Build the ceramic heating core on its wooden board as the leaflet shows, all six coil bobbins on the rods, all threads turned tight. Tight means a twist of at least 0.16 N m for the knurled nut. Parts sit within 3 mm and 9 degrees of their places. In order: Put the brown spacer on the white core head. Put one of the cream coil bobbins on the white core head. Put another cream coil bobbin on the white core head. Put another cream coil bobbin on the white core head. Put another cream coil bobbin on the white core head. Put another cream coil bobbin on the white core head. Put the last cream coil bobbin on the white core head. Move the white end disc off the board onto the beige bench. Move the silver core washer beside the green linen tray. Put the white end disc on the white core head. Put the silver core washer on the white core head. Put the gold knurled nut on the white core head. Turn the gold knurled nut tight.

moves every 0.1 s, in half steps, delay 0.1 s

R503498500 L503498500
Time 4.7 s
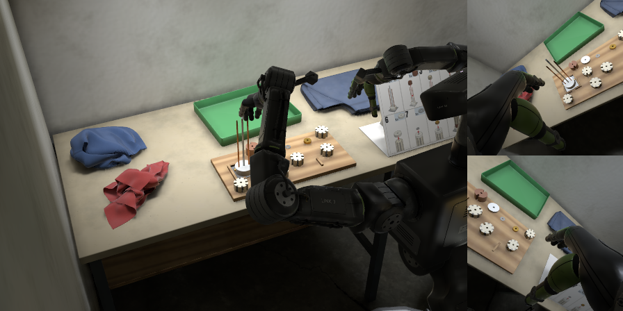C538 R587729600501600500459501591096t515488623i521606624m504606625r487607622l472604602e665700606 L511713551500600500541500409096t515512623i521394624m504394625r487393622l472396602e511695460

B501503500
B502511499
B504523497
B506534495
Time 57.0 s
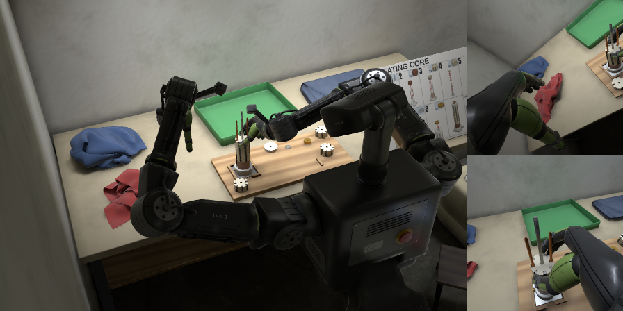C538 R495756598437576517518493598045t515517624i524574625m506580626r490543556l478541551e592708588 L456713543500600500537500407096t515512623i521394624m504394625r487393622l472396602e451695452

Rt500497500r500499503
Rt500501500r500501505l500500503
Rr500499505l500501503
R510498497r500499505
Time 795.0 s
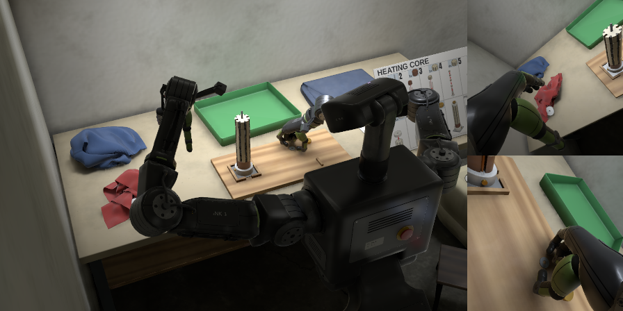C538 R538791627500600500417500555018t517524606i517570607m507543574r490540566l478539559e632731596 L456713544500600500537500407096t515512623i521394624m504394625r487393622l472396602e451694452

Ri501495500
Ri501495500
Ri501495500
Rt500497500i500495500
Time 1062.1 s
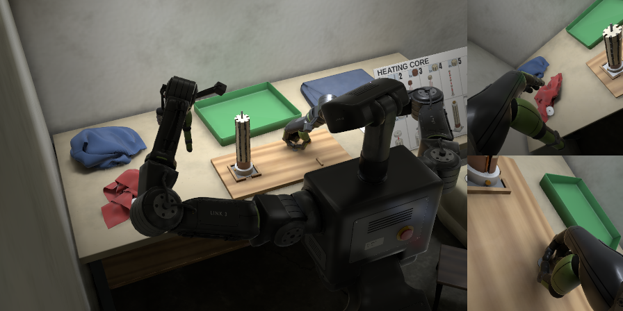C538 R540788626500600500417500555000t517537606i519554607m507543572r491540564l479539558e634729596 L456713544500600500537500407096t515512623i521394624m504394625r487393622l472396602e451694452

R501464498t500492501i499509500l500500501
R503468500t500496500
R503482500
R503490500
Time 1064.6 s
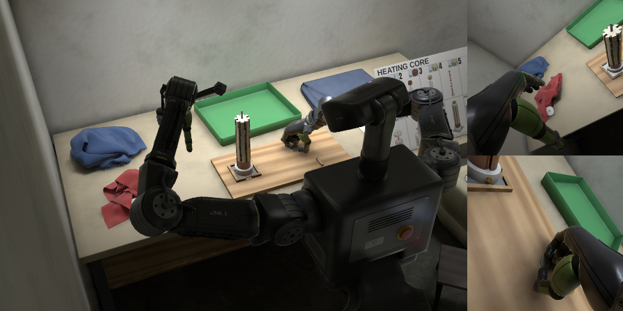C538 R540791625500600500417500555010t517526606i518558608m507543574r491540566l479539560e634730596 L456713544500600500537500407096t515512623i521394624m504394625r487393622l472396602e451694451

Ri501495500
Ri501495500
Rt500501500i500499500
Rt500504499i500498498m500500499r499500499l500500499
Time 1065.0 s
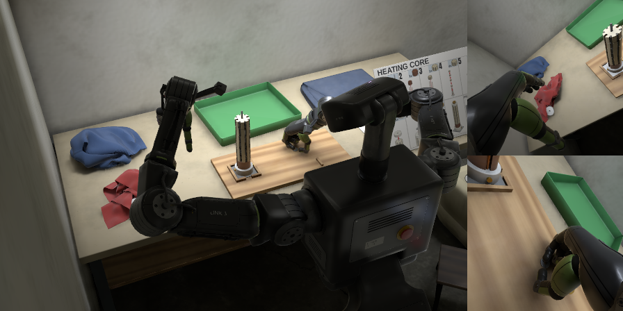C538 R540791625500600500417500555008t517526606i519553608m507543574r491540566l479539560e634730596 L456713544500600500537500407096t515512623i521394624m504394625r487393622l472396602e451694451

Rt500504500i500498500m499500500r499500500l501500500
Rt500505500l501500500
Rt500504501r500500501l500500501
Rt500505500
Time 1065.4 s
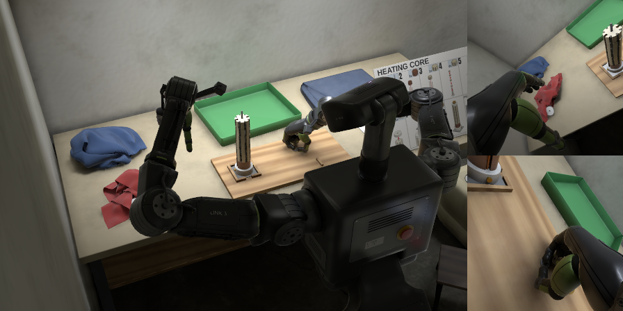C538 R540791625500600500417500555001t517531606i519551608m506543574r490540566l479539560e634730596 L456713544500600500537500407096t515512623i521394624m504394625r487393622l472396602e451694451

Rt500505500
Rt500505500
Rt500505500
Rt500505500
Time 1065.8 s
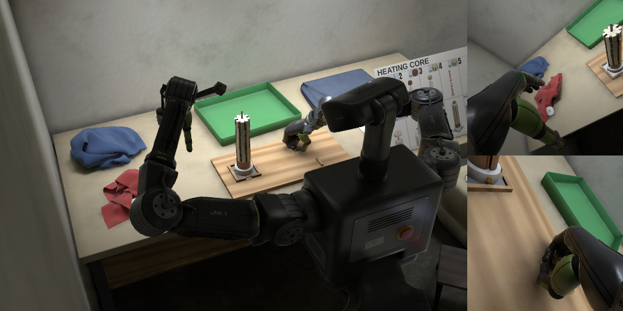C538 R540791625500600500417500555000t518536607i519551608m506543574r490540566l479539560e634730596 L456713544500600500537500407096t515512623i521394624m504394625r487393622l472396602e451694451

Rt500505500
Rt500505500
Rt500501498i500497498r500500499l500500499
Rt501502498m500500498r500500497l500500497
R503492500t500500498i500498498r500500498l501500498
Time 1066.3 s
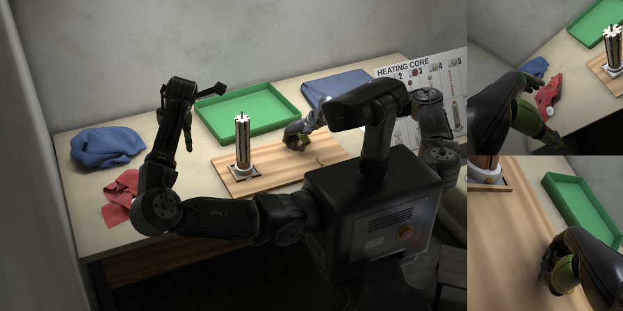C538 R540791625500600500417500555000t517540607i519552608m506543574r490540566l478539560e634730596 L456713544500600500537500407096t515512623i521394624m504394625r487393622l472396602e451694451

R503480500t500494501i499507500m500500499
R501468498t499488501i498516500m500500502r500500502l501500501
R502460497t499487500i498517500l500500502
R502462497t500490500i499513500e500478500
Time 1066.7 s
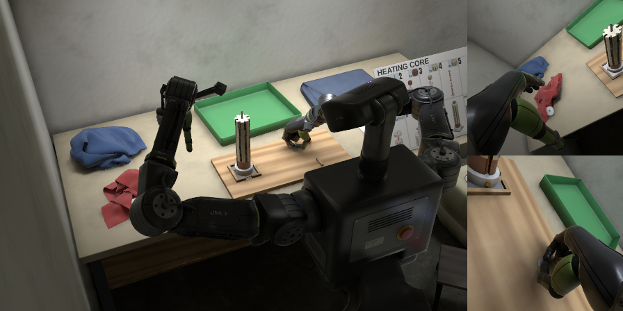C538 R540788625500600500417500555000t517535607i518557608m506543573r490540564l479539558e634728596 L456713544500600500537500407096t515512623i521394624m504394625r487393622l472396602e451694451

R503466500t500493501i499506500e501474498
R503474500t500497500e497486500
R502488497e497498500
hold
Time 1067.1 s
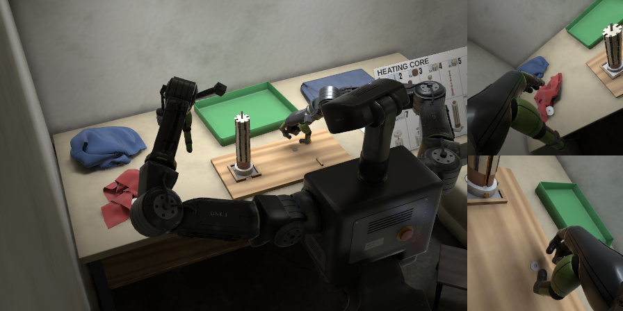C538 R540781625500600500417500555018t517524607i517570608m506543574r490540566l479539560e635725596 L456713543501600500537499407096t515512623i521394624m504394625r487393622l472396602e451694452

R503502500
hold
R503506500
R504524498
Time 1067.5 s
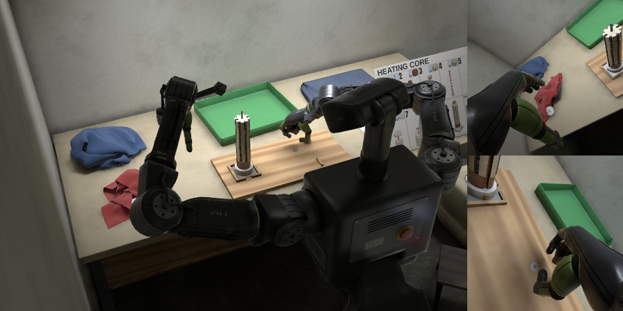C538 R540780625500600500417500555018t517524607i517570608m506543574r490540566l479539560e635724596 L456713544500600500537500407096t515512623i521394624m504394625r487393622l472396602e451694452

R504538501
R504540501
R503534500
R501524498
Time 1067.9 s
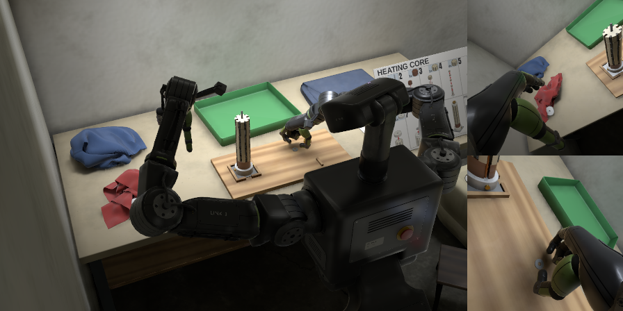C538 R540789625500600500417500555018t517524607i517570608m506543574r490540566l479539560e634729596 L456713544500600500537500407096t515512623i521394624m504394625r487393622l472396602e451694452

R501512498
hold
hold
Rt501505500i501495500
hold
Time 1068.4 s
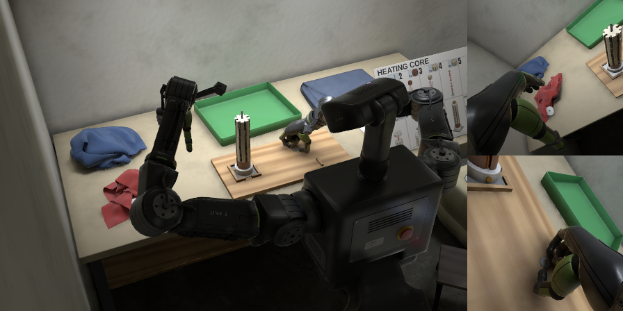C538 R540791625500600500417500555018t517524607i517570608m506543574r490540566l479539560e634730596 L456713544500600500537500407096t515512623i521394624m504394625r487393622l472396602e451694452

Ri501495500
Ri500495500
Rt500501500i500495500
Rt500501500i500495500
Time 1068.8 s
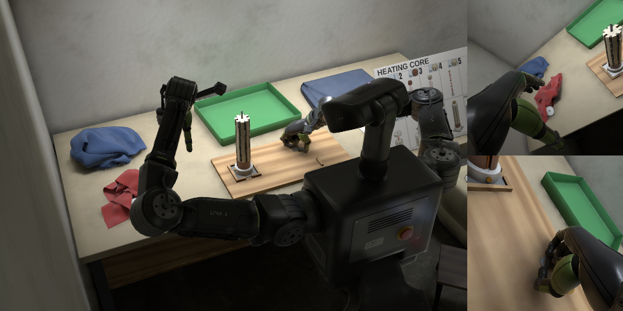C538 R540791625500600500417500555010t518529607i518564608m506543574r490540566l479539560e634730596 L456713544500600500537500407096t515512623i521394624m504394625r487393622l472396602e451694452

Rt500503500i501495500
Rt500504500i501495500
Rt500504500i501495500
Rt500503500i500495500
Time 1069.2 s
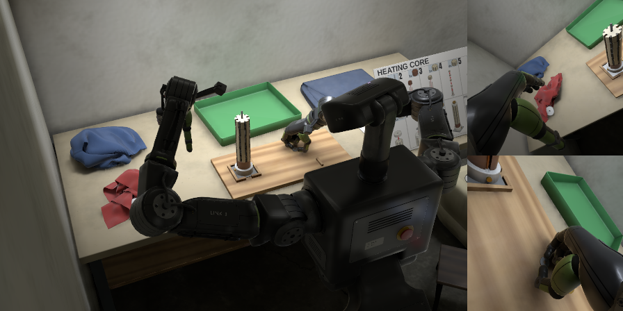C538 R540791625500600500417500555005t518532607i519559608m506543574r490540566l479539560e634730596 L456713544500600500537500407096t515512623i521394624m504394625r487393622l472396602e451694452

Rt500503500i500495500
Rt500503500i501495500
Rt500503500
Rt500501499i500498499l500500499
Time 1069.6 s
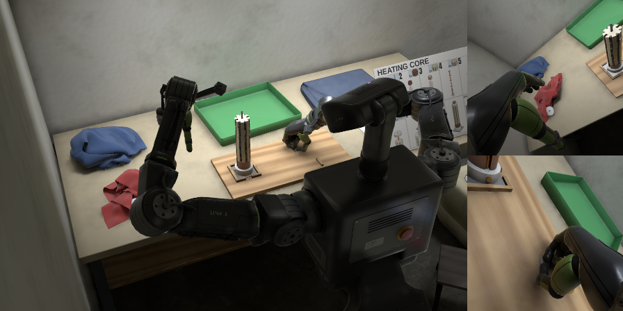C538 R540791625500600500417500555000t518535607i519553608m506543574r490540566l479539560e634730596 L456713544500600500537500407096t515512623i521394624m504394625r487393622l472396602e451694452

Rt500503498i500496498m500500497r500500497l500500497
Rt500504498i500496498l501500497
Ri501496498m500500497r500500497
Rt500502499i500499499m500500497r500500497l501501498
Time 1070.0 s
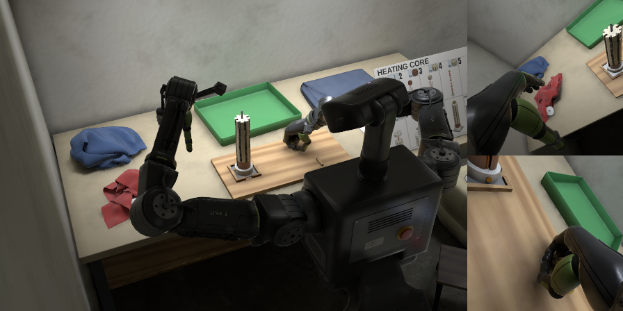C538 R540791625500600500417500555000t518538606i519550607m506543572r490540564l478539558e634730596 L456713544500600500537500407096t515512623i521394624m504394625r487393622l472396602e451694452

Rm500500497r500500497l500500498
Rl500500498
R503486500t500498501i499504500m501500500r500501500l501500500
R503472500t500491502i498513501m500500502r500500503l500500502
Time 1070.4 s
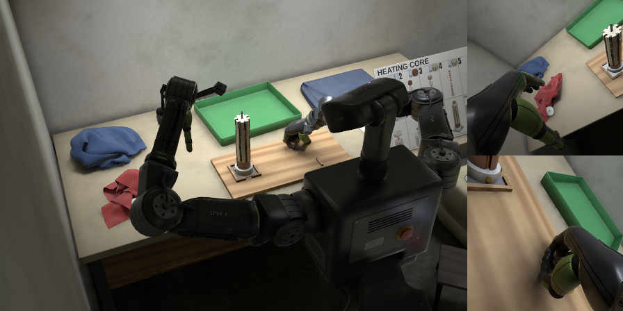C538 R540790625500600500417500555000t517538606i519551607m506543569r490540561l479539555e634729596 L456713544500600500537500407096t515512623i521394624m504394625r487393622l472396602e451694452

R502464497t499487501i498516500r500500504l500500503
R502462497t500488500i498516500m499500502r500500504l500500503
R503464500t500492500m500500502r500500502e497476500
R503468500t500497500m500501504r500500502l500500502
